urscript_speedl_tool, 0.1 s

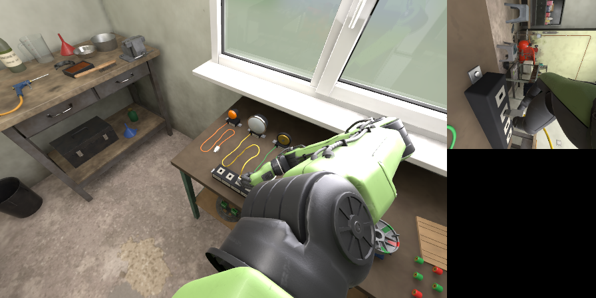R 72 669 406, -69 57 44, -56 -2 -83, 4, tips 16 33 124, 16 59 126, 7 45 63, -10 43 56. Base. Head -54 50. Camera 743, 0 76 64, 100 0 0

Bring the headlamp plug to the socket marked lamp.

speedl(in_tool([0.012, -0.014, 0.011, 0.08, 0.00, -0.01]), a=5)
rq_move(255)
set_thumb([0.000, 0.000, 0.000])
set_index([0.000, 0.000, 0.000])
set_middle([0.000, 0.000, 0.000])
set_ring([0.000, 0.000, 0.000])
set_base([0.000, 0.000, 0.00])
set_head([0.00, 0.00])
